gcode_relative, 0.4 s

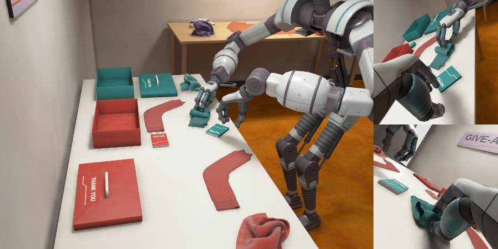R 662 -83 26, 45 36 -82, 64 51 57, 9, tips 22 46 151, 29 74 154, 6 75 153. L 640 209 102, 1 0 -100, -46 89 -1, 41, tips 21 -28 154, 30 -88 155, 6 -89 155. Base. Camera 1267 1402 789, -29 -83 -47, -95 32 2

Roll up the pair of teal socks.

T1 G91 G1 X3.3 Y3.9 Z13.0 A-6.8 B8.4 C1.5 S0.0
T1 M100 (thumb) -0.1 1.2 0.6
T1 M100 (index) 0.4 -1.0 0.4
T1 M100 (middle) -0.1 -2.2 0.0
